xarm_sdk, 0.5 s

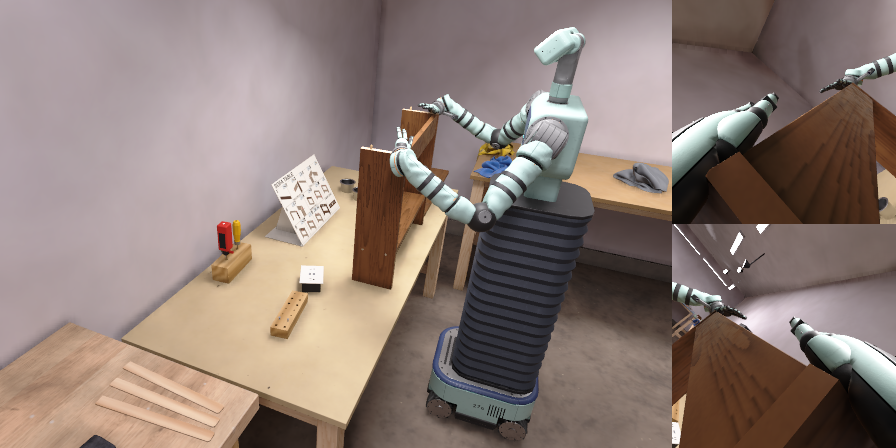R 456 -214 1236, 27 72 -64, 21 61 76, 24, tips 46 87 62, 22 119 84, 4 129 86. L 459 218 1234, 27 -71 -65, -20 62 -76, 25, tips 46 -87 62, 23 -120 81, 3 -129 86. Base. Camera 146 1764 1787, 29 -83 -47, -94 -35 4
right.set_servo_cartesian([455.8, -213.9, 1235.7, 130.1, 0.7, 160.0])
right.set_gripper_position(255)
right.move_thumb(46.4, 87.1, 62.1)
right.move_index(22.0, 119.0, 83.5)
right.move_middle(3.7, 128.7, 85.8)
left.set_servo_cartesian([459.1, 217.9, 1233.5, -130.7, 1.2, -160.4])
left.set_gripper_position(260)
left.move_thumb(46.4, -87.2, 62.2)
left.move_index(22.8, -120.0, 81.5)
left.move_middle(3.5, -129.0, 85.9)
base.move(0.0, 0.0, 0.0)

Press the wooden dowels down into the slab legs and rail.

right.set_servo_cartesian([460.5, -209.1, 1225.0, 127.6, 0.2, 159.4])
right.set_gripper_position(266)
right.move_thumb(49.6, 85.5, 62.0)
right.move_index(22.2, 120.7, 80.7)
right.move_middle(3.7, 128.6, 86.1)
left.set_servo_cartesian([465.5, 214.7, 1224.4, -128.2, 0.0, -160.9])
left.set_gripper_position(264)
left.move_index(22.9, -120.0, 81.4)
left.move_middle(3.4, -128.9, 85.9)
base.move(0.2, 0.0, 0.0)
